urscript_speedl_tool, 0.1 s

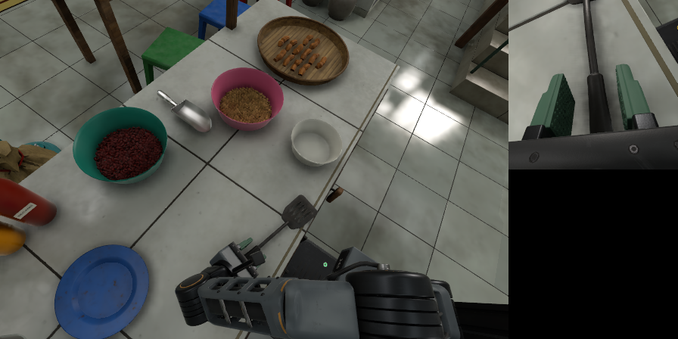R 81 656 85, 64 56 53, 64 0 -77, 43. Camera 696, 12 89 44, 99 -13 0

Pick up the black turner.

speedl(in_tool([-0.024, -0.008, 0.047, -0.02, 0.12, -0.02]), a=5)
rq_move(139)
